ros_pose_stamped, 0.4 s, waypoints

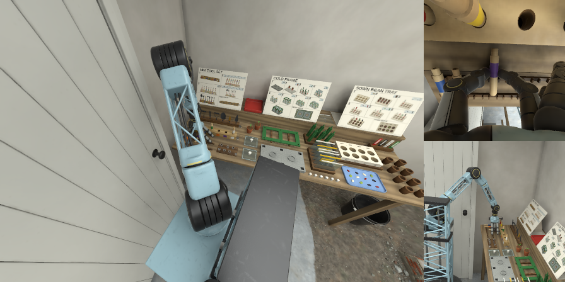R 437 -516 26, -3 -1 -100, -98 -18 3, 13, tips 0 -20 176, 30 120 161, 0 16 178, -30 119 162. Base. Head -63 49. Camera -24 133 872, 30 -59 -75, -89 -45 0
pose: {position: {x: 0.4372, y: -0.5164, z: 0.0263}, orientation: {x: 0.769, y: -0.639, z: -0.007, w: 0.011}}
gripper: {position: 0.0128}
thumb: {thumb_x: 0.0000, thumb_y: -0.0202, thumb_z: 0.1757}
index: {index_x: 0.0303, index_y: 0.1203, index_z: 0.1608}
middle: {middle_x: 0.0000, middle_y: 0.0158, middle_z: 0.1777}
ring: {ring_x: -0.0303, ring_y: 0.1191, ring_z: 0.1620}
base: {forward: 0.0000, left: 0.0000, turn_left: 0.000}
head: {pan: -1.100, tilt: 0.851}

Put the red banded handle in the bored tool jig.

pose: {position: {x: 0.4356, y: -0.5091, z: 0.0445}, orientation: {x: 0.769, y: -0.639, z: 0.003, w: 0.020}}
gripper: {position: 0.0000}
thumb: {thumb_x: 0.0000, thumb_y: -0.0109, thumb_z: 0.1718}
index: {index_x: 0.0303, index_y: 0.1077, index_z: 0.1707}
middle: {middle_x: 0.0000, middle_y: -0.0002, middle_z: 0.1717}
ring: {ring_x: -0.0303, ring_y: 0.1071, ring_z: 0.1707}
head: {pan: -1.098, tilt: 0.851}
